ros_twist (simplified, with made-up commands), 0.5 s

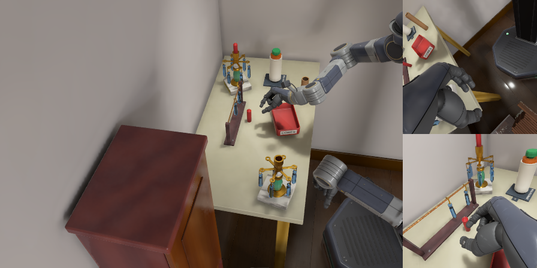R 533 -286 134, 69 7 -72, 9 -100 0, 9, tips 15 30 125, 16 64 126, 6 43 74, -10 40 66, -22 39 59. L 403 169 143, 8 19 -98, 37 91 21, 40, tips 15 -19 124, 23 -74 125, 6 -74 125, -10 -40 66, -21 -39 60. Base. Camera 724 829 1215, 5 -68 -73, -99 5 -11

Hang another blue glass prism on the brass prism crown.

right_twist: {linear: {x: 0.045, y: -0.133, z: -0.005}, angular: {x: -0.02, y: -0.11, z: -0.72}}
right_gripper: {position: 0.009}
right_thumb: {thumb_x: 0.000, thumb_y: 0.000, thumb_z: 0.000}
right_index: {index_x: 0.000, index_y: 0.000, index_z: 0.000}
right_middle: {middle_x: 0.000, middle_y: 0.000, middle_z: 0.000}
right_ring: {ring_x: 0.000, ring_y: 0.000, ring_z: 0.000}
right_little: {little_x: 0.000, little_y: 0.000, little_z: 0.000}
left_twist: {linear: {x: 0.000, y: 0.000, z: 0.000}, angular: {x: 0.00, y: 0.00, z: 0.00}}
left_gripper: {position: 0.041}
left_thumb: {thumb_x: 0.000, thumb_y: 0.000, thumb_z: 0.000}
left_index: {index_x: 0.000, index_y: 0.000, index_z: 0.000}
left_middle: {middle_x: 0.000, middle_y: 0.000, middle_z: 0.000}
left_ring: {ring_x: 0.000, ring_y: 0.000, ring_z: 0.000}
left_little: {little_x: 0.000, little_y: 0.000, little_z: 0.000}
cmd_vel: {linear: {x: 0.000, y: 0.000}, angular: {z: 0.000}}
